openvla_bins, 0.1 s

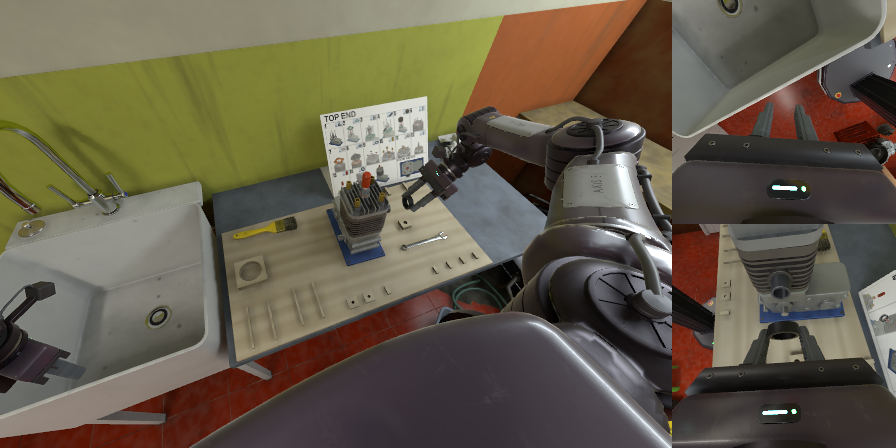R 222 -67 753, -68 60 43, -30 -75 59, 43. L -492 266 462, -1 65 76, 97 19 -15, 30. Base. Head -28 52. Camera 1500, 0 -61 -79

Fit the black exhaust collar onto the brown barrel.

128 128 128 128 128 128 76 128 128 128 128 128 128 70 128 128 128 128 128
